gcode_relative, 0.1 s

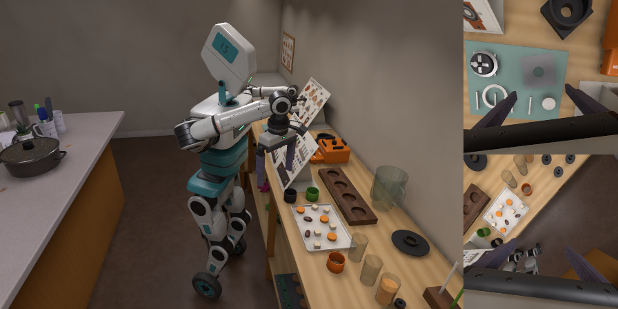R 430 -360 362, 0 0 -100, -42 -91 0, 128. L 231 562 91, 0 0 -100, 69 -73 0, 128. Base. Camera 667 -1151 932, -39 76 -51, 90 44 -2

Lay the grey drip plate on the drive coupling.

T2 G91 G1 X0.7 Y0.7 Z-10.0
